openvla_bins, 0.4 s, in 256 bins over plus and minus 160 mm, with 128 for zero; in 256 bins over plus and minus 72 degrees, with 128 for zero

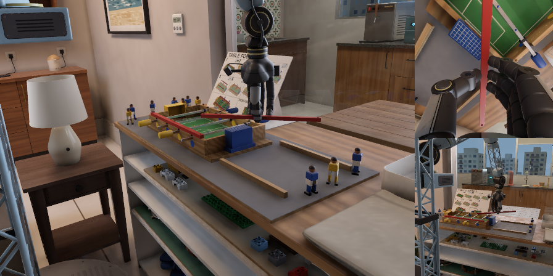R 161 -76 1091, 7 92 38, 31 -39 87, 7, tips 0 -16 175, 30 15 178, 0 15 178, -30 16 177. Base. Camera 420, -6 -94 -32

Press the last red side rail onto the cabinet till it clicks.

102 105 198 130 157 138 0 128 128 128 128 128 128 128 128 128 128 128 128 128 128 128
